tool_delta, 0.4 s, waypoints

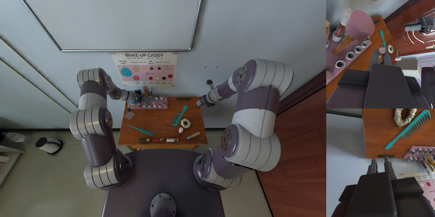R 244 633 450, -17 91 37, -94 -5 -33, 23. L -84 648 482, 88 45 12, 41 -62 -67, 15. Base. Head 0 57. Camera 1551, 0 84 54, 100 0 0

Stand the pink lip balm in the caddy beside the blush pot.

R500500500501500500500 L497449462528480558485 E501500
